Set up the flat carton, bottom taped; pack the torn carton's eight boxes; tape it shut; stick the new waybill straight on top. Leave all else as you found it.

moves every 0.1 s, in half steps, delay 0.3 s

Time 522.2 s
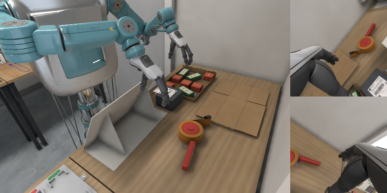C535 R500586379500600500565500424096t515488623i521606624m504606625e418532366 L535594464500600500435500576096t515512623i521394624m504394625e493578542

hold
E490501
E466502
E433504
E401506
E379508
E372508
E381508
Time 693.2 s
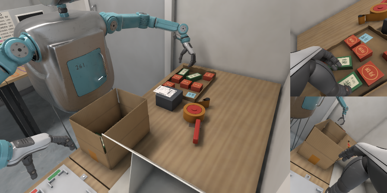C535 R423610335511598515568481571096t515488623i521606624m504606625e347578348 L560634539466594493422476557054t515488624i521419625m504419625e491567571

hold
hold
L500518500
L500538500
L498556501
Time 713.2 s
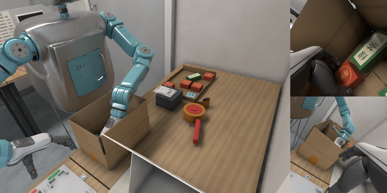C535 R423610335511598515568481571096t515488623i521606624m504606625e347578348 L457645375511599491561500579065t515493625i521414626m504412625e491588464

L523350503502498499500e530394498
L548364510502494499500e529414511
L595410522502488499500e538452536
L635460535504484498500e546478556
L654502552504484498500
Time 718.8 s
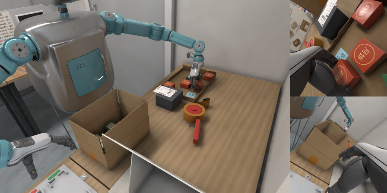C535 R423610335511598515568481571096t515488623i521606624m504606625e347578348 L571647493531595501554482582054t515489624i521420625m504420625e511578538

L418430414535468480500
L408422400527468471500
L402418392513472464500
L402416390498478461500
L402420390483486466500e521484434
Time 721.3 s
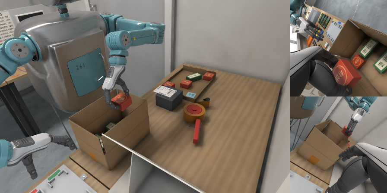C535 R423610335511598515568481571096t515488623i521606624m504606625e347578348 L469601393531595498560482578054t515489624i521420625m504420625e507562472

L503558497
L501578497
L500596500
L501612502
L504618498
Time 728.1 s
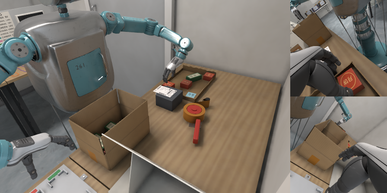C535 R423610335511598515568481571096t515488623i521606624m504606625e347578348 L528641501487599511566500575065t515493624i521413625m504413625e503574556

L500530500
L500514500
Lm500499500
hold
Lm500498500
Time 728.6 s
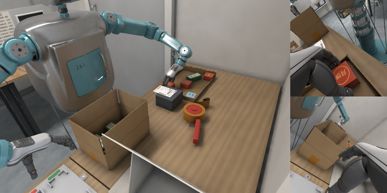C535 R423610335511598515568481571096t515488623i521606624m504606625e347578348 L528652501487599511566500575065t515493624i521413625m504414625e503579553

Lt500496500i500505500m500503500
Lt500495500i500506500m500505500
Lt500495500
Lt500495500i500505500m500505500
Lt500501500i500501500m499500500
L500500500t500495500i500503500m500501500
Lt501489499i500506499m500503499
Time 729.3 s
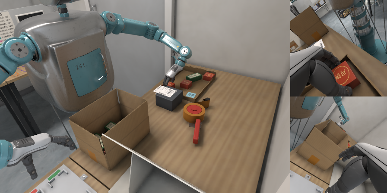C535 R423610335511598515568481571096t515488623i521606624m504606625e347578348 L528652501487599511566500575057t515489624i521418625m504418625e503580553

Lt501483498i499510499m500505499
L500494500m500505499
L500476500t501483498i499511499m500507499
L500452496498500501500t501484498
L499428487492498501500
L496414467477496502500i500511499
L489412435451490504500
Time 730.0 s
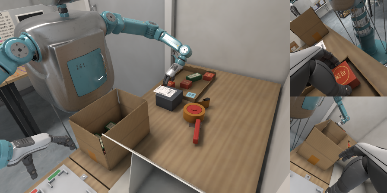C535 R423610335511598515568481571096t515488623i521606624m504606625e347578348 L528649501487599511566500575053t515487624i521419625m504419625e503579554

L485412406431486506500
L480410391421484509500
L479410383417480510500
L476410380418470512500
L473412379420462516500
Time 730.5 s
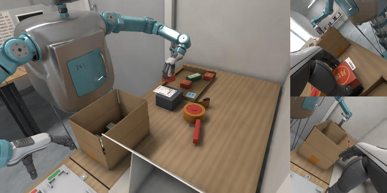C535 R423610335511598515568481571096t515488623i521606624m504606625e347578348 L526629487485597479561526575053t515487624i521420625m504419625e501573559

L469414376426454520500
L465420371433450523500
L457428368444448531500
L448438366460450537500t499483498
L433456363484458544500
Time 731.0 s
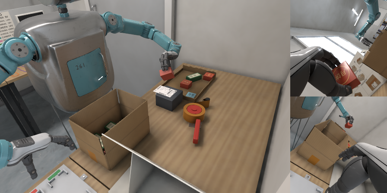C535 R423610335511598515568481571096t515488623i521606624m504606625e347578348 L518601449495552415532582548053t515488624i521420625m504420625e497580561

L419472365509472546500
L401492373533494540500e509548371
L387508386551514528500e554496374
L379522403563534514500e588444376
L377528419570548504500e599406372
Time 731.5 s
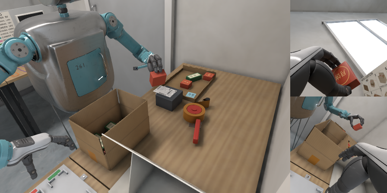C535 R423610335511598515568482571096t515488623i521606624m504606625e347578348 L505589417513537408489593536053t514488624i521420625m504419625e486612538

L384528435572558495500e590378367
L390524448571564487500e564370358
L395520459566566482500t502483498e527378353
L395516465559566481500e492390353
L401512469549560483500e465412365
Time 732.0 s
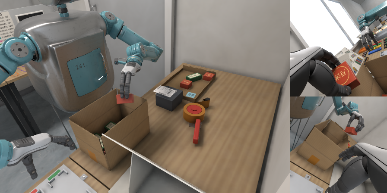C535 R423610335511598515568482571096t515488623i521606624m504606625e347578348 L471597393482584449504553585053t514488624i521420625m504419625e505598505

L414510474540550487500e447438384
L436508482531538491500e449458413
L457504491521526493500e461466441
L479500496509512496500e482478473
L493500499
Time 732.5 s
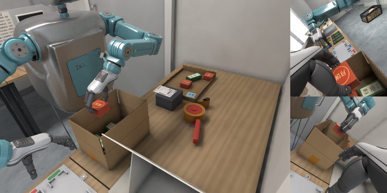C535 R423610335511598515568482571096t515488623i521606624m504606625e347578348 L446601387483599503555507583053t514488624i521420625m504419625e502573469

L500500500500500500500
hold
hold
L499518498e503498503
L500540500500498500500e508496508
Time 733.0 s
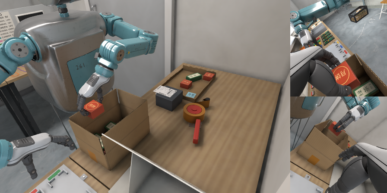C535 R423610335511598515568481571096t515488623i521606624m504606625e347578348 L442602386486598511562500579053t514488624i521420625m504419625e497568461

L500558500e508496509
L500570500e502512505
L500586500e496534506
L500596500e490552507
L500594500e484560509
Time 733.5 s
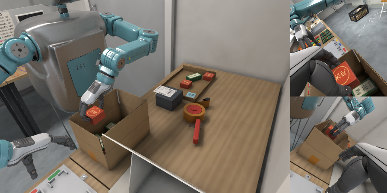C535 R423610335511598515568481571096t515488623i521606624m504606625e347578348 L442611386486598511561500579053t514488624i521420625m504419625e498567462

L501586502
L500570500
L500558500
L500542500
L500530500
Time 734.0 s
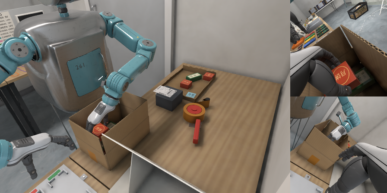C535 R423610335511598515568481571096t515488623i521606624m504606625e347578348 L442634386486598511561500579053t514488624i521420625m504419625e495580463

L500516500
hold
hold
Lt502487499i500508500m500504500
Lt500496500i500503500m500501500
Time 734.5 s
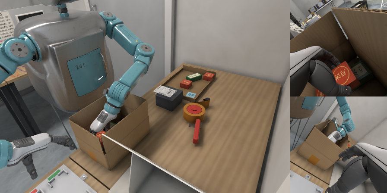C535 R423610335511598515568481571096t515488623i521606624m504606625e347578348 L442643386486598511561500579053t514488624i521420625m504419625e492586464

Lt500501500i500499500m500499500
Lt500501500m500499500
Lt500501500i500498500m500498500
Lt500502500i500498500m500497500
Lt500504500i500495500m500496500
Lt500503500i500496500
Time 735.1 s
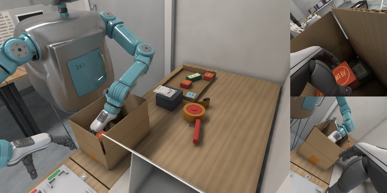C535 R423610335511598515568481571096t515488623i521606624m504606625e347578348 L442643386486598511561500579057t515490624i521418625m504418625e492586464

hold
hold
L500496500t501500500
L500476500
L500450500
L500422500
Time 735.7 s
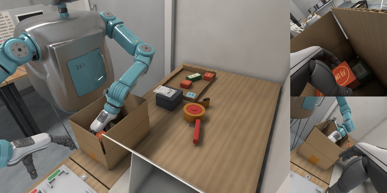C535 R423610335511598515568481571096t515488623i521606624m504606625e347578348 L442643386486598511561500579064t514493624i521414625m504414625e492586464

L500400500e522444495
L502376499e523428492
L509364496498498501500e522418495
L547382488492486508500e531440517
L593412477486474517500e541474543
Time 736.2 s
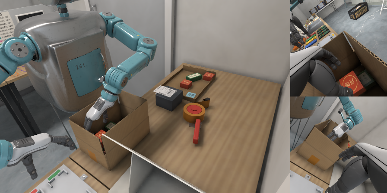C535 R423610335511598515568481571096t515488623i521606624m504606625e347578348 L442624386486599510561500579064t515493624i521414625m504414625e496578463

L634452476482464523500e545510563
L654482483481460521500e543528573
L660506495481458517500e538534577
L657516510484458514500
L655524526487460510500
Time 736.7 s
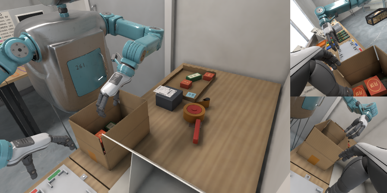C535 R423610335511598515568481571096t515488623i521606624m504606625e347578348 L463601381474596496543516589064t515493624i521414625m504414625e505566470

L652530538490462507500
L647534551493462505500
L640538561496464502500e514514572
L635542569498464501500e512510571
L630544578499466498500e506512569
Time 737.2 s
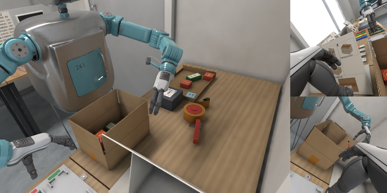C535 R423610335511598515568481571096t515488623i521606624m504606625e347578348 L504605386470591473506530595064t515493624i521414625m504414625e513575490

L624546588501466497500e502514569
L616544595503468497500e499510568
L610542602503468497500e498506566
L604542607505468496500e496504565
L598542614507470495500e493502564
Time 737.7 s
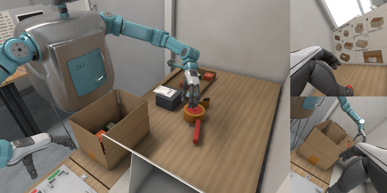C535 R423610335511598515568481571096t515488623i521606624m504606625e347578348 L539617406480591464476531592064t515493624i521414625m504414625e515579509

L592538619508470492500e491498563
L586536626509472492500e488496562
L579532631510472493500e487494560
L574528634510472493500e486492558
L568524636511472491500e486488557
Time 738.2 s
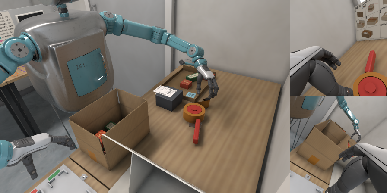C535 R423610335511598515568481571096t515488623i521606624m504606625e347578348 L566627436495594465453529583064t515493624i521414625m504414625e513580527

L562518641513474490500e483484556
L557514645516476491500
L551508646516476491500
L545504646516476491500
L539496644517476488500
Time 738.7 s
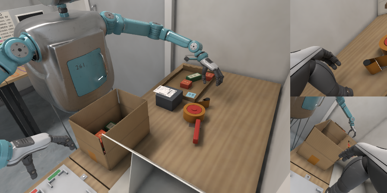C535 R423610335511598515568481571096t515488623i521606624m504606625e347578348 L585634473509596475435525572064t515493624i521414625m504414625e510578542

L532492639517478488500
L527496621516482491500
L522504600513486494500
L516520565509490496500
L507532536505494498500
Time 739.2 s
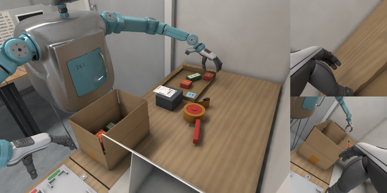C535 R423610335511598515568481571096t515488623i521606624m504606625e347578348 L596634511522597493424522561064t515493624i521414625m504414625e504573554

L503526512
L502510504
hold
hold
L500520500500502500500t500501500i500499500m500499500
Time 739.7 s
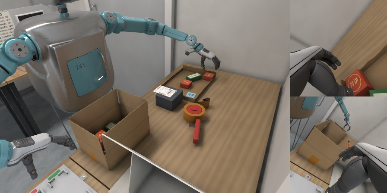C535 R423610335511598515568481571096t515488623i521606624m504606625e347578348 L598639524524597499420520557064t515493624i521414625m504414625e503574556

L500540500e508520483
L500556500500504500500
L503556501
L500552500
L500538500
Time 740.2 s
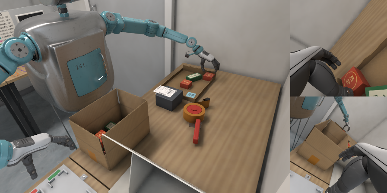C535 R423610335511598515568481571096t515488623i521606624m504606625e347578348 L599644524525597499421520558065t515493624i521413625m504413625e503576554

L500520500
hold
hold
hold
Lt500495500i500505500m500505500
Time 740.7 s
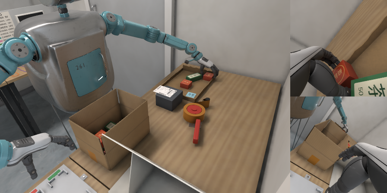C535 R423610335511598515568481571096t515488623i521606624m504606625e347578348 L599654524525597499422521559065t515494624i521413625m504413625e504584548

hold
Li500505500m500505500
Lt500499500i500501500m501500500
Lt500493500i500504500m500501500
Lt501487499i500507499m500503499
Lt501484498i499510499m500505499
Lm500506499
Lt501484498i499512499m500507499
hold
